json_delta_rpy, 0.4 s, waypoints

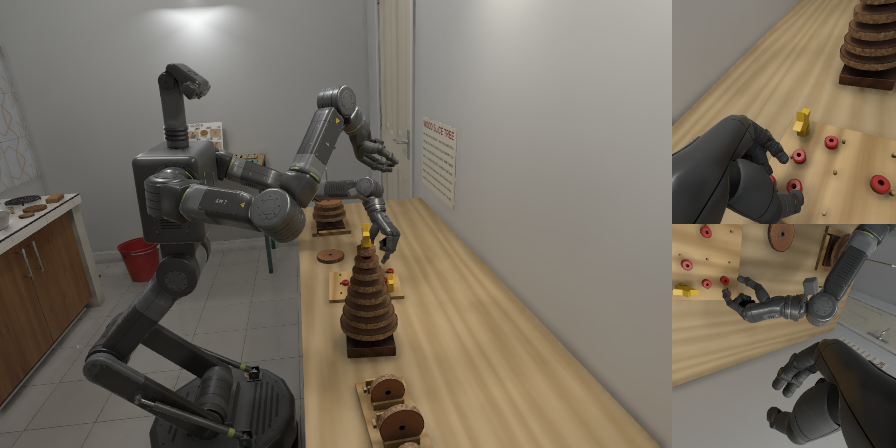R 598 -197 374, 86 -12 -50, -22 80 -56, 18, tips 15 30 124, 23 64 126, 6 63 126, -10 40 66, -21 39 59. L 570 -117 72, -31 -26 -91, -64 77 0, 20, tips 15 -22 125, 15 -72 126, 6 -43 74, -10 -41 66, -21 -39 59. Base. Camera 372 -1275 628, 6 93 -35, 99 -9 -6

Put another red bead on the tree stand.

{"right": {"position": {"x": 0.0, "y": -0.2, "z": 0.0}}, "left": {"position": {"x": 1.7, "y": -1.2, "z": -40.2}, "rotation": {"roll": -0.6, "pitch": 0.0, "yaw": 0.0}}}
